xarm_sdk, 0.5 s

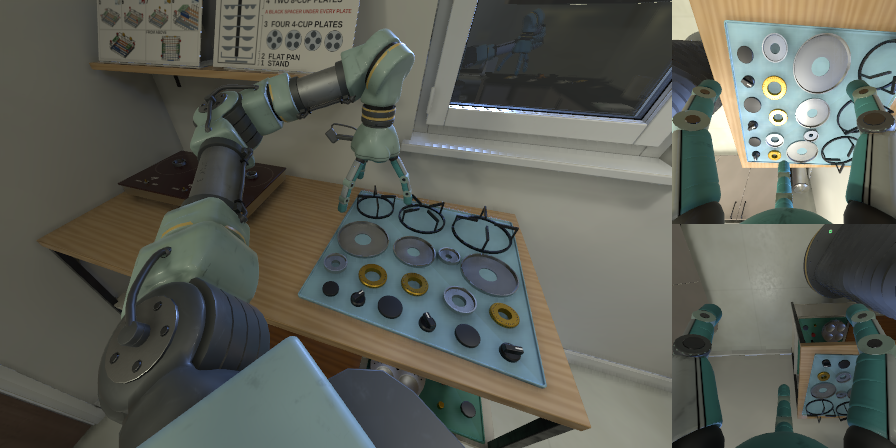R 347 -319 303, 0 0 -100, 0 100 0, 142, tips 0 -82 147, 71 41 147, -71 41 147. L 432 375 260, 0 0 -100, 48 88 0, 142, tips 0 82 147, 71 -41 147, -71 -41 147. Base. Head 50 40. Camera 81 67 559, 48 59 -65, 77 -64 0
right.set_servo_cartesian([346.6, -318.9, 303.1, -180.0, -0.2, 180.0])
right.set_gripper_position(850)
right.move_thumb(0.0, -81.8, 146.7)
right.move_index(70.7, 40.8, 146.7)
right.move_middle(-70.7, 40.8, 146.7)
left.set_servo_cartesian([431.7, 375.3, 260.4, -180.0, -0.1, 151.4])
left.set_gripper_position(850)
left.move_thumb(0.0, 82.0, 146.6)
left.move_index(71.1, -41.0, 146.5)
left.move_middle(-71.1, -41.0, 146.5)
base.move(0.0, 0.0, 0.0)
head.move(50.5, 40.1)

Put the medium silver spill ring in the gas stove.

right.set_servo_cartesian([345.4, -320.5, 303.1, -180.0, -0.2, 180.0])
left.set_servo_cartesian([430.5, 373.9, 261.4, -180.1, -0.1, 151.5])
base.move(93.5, -79.0, -12.7)
